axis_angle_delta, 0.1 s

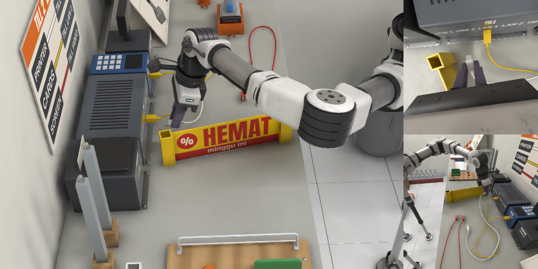R 775 54 77, 31 9 -95, 27 -96 0, 16. Base. Camera 522 1118 1049, 13 -72 -69, -99 -13 -5

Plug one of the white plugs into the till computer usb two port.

position: 1.7 1.6 -1.1; rotation: 0.06 -0.04 -1.00 6.2; gripper: 0.9
base: 0.0 0.0 0.0
